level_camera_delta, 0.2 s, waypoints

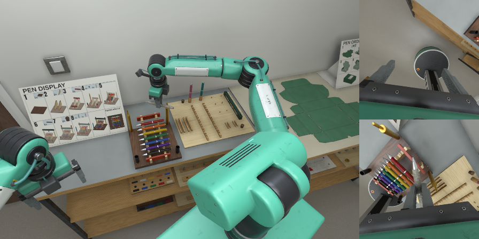R -70 713 722, 0 100 0, 26 0 97, 13. L -303 585 245, 0 100 0, 78 0 63, 110. Camera 915, 3 75 66, 100 -4 0

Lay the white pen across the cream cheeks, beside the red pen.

R454539484501442500496 L500500500500500500500
